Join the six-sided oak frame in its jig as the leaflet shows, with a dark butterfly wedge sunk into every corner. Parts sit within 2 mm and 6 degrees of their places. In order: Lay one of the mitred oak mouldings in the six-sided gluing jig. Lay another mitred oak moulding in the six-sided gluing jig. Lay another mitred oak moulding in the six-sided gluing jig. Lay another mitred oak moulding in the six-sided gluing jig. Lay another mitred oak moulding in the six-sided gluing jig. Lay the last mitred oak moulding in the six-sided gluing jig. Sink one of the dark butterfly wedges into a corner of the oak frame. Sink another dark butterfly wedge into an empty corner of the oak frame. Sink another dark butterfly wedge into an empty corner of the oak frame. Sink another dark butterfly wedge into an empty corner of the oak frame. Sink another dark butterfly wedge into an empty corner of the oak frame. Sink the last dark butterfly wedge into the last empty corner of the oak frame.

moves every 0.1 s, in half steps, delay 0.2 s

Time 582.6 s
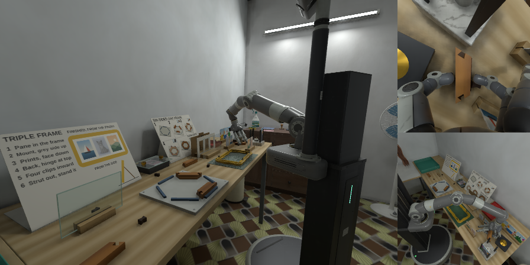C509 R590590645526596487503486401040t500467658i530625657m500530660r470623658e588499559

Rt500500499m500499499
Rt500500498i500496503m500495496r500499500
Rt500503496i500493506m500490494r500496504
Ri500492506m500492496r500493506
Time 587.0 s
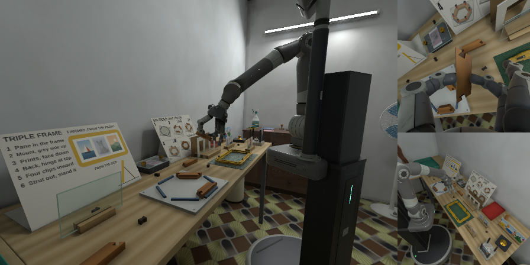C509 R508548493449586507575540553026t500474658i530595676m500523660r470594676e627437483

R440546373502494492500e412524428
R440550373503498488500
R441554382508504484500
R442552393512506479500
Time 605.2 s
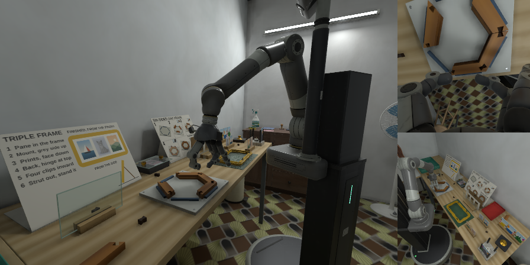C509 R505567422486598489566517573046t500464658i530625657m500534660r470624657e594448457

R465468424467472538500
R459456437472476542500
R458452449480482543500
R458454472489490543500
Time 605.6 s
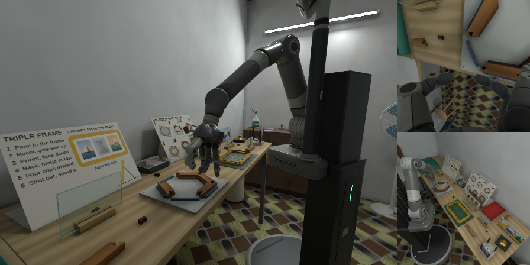C509 R497562404469587461540549577047t500464658i530625657m500534660r470624657e593446464

R464458487495496539500
R465458499498500537500
R465458523510508540500
R465458546521516541500e534488494
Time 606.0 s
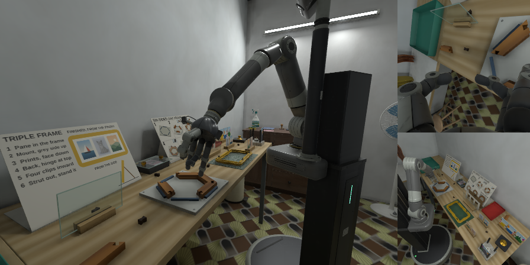C509 R488551398448571453517563576047t500464658i530625657m500534660r470624657e594445472

R482470549523518531500e538488476
R496488551523516517500e534490474
R501496549522516510500
R505500551523516508500
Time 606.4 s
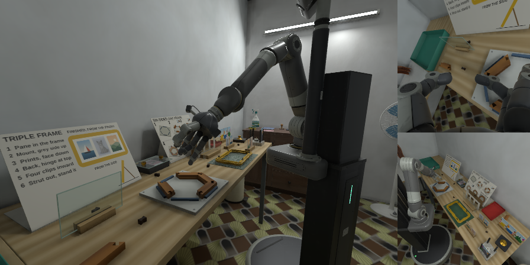C509 R482544408428562469510554583047t500464658i530625657m500534660r470624657e599443472

R512506554526518506500
R522514561529520500500
R529518565530520497500
R541524572534520489500
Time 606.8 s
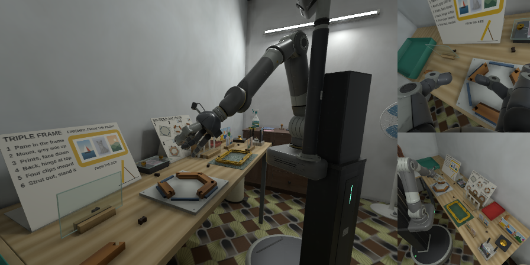C509 R484544420422562489518539590047t500464658i530625657m500534660r470624657e605442469

R555532576535520481500
R565536573535518477500
R566538562532514475500
R546546539525504485500
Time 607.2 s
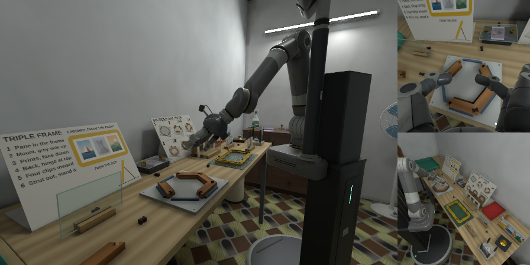C509 R494550436429568515533513593047t500464658i530625657m500534660r470624657e608441468

R522556519517496497500
R506562505512494503500
R503560499506494505500
R501550498504494506500
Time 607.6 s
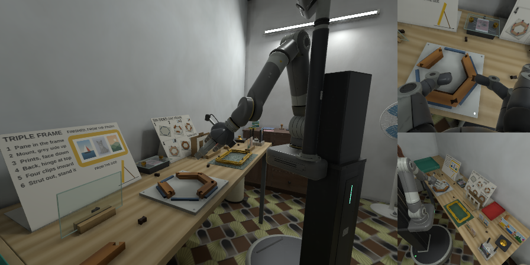C509 R503562444433569528534495594047t500464658i530625657m500534660r470624657e604442465

R501536498502496505500
R500520500
hold
hold
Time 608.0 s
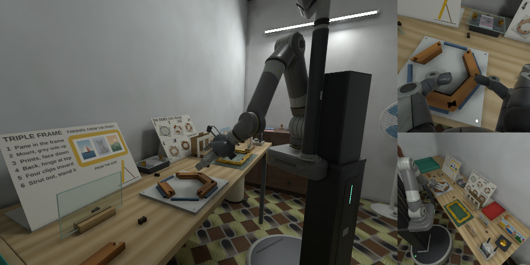C509 R502570444430567527531494595047t500464658i530625657m500534660r470624657e598445462

hold
B500500501
B503500507
B508500520
R501500498 B514500534
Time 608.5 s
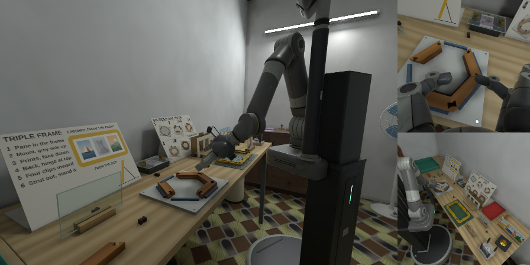C509 R502570444430567527531494595047t500464658i530625657m500534660r470624657e598445462

B520501546
B524501557
R500500500 B527502564
B529502569
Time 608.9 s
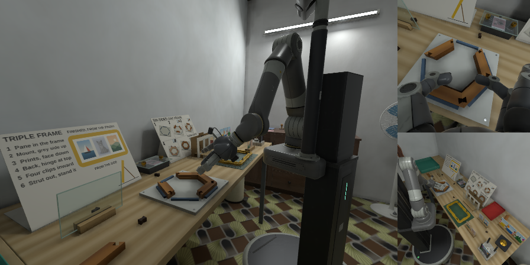C509 R503570433428567518520494598047t500464658i530625657m500534660r470624657e595445462

R501500498 B530502571
B530502571
R501500498500498500500 B528502568
R500500500 B525502561
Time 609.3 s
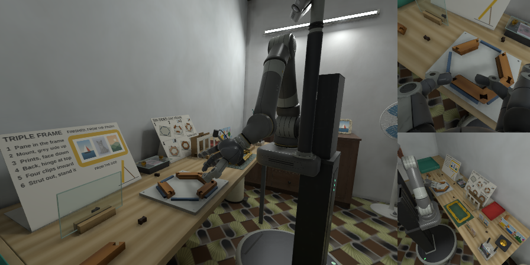C509 R506571415425567503498494600047t500464658i530625657m500534660r470624657e590445463

B522501552
R499498502 B518501540
B512501529
B506500515
